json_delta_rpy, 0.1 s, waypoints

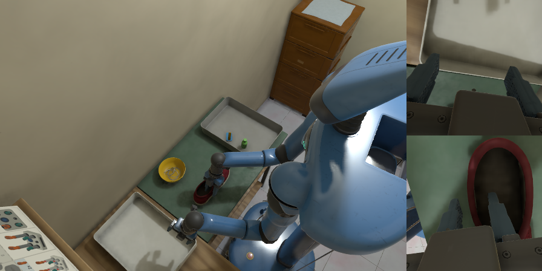R 412 113 69, -4 35 -94, 99 -10 -8, 38. L 402 402 161, 29 17 -94, 95 5 31, 93. Base. Camera 103 633 1497, 31 -46 -83, -84 -54 -1

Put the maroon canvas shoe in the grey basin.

{"right": {"position": {"x": -0.6, "y": 6.2, "z": -17.8}, "rotation": {"roll": 0.0, "pitch": -0.1, "yaw": -0.1}}, "left": {"position": {"x": -0.1, "y": -0.1, "z": 0.2}, "rotation": {"roll": -0.1, "pitch": 0.0, "yaw": -0.4}}, "base": {"forward": -0.5, "left": -0.4, "turn_left": 0.0}}
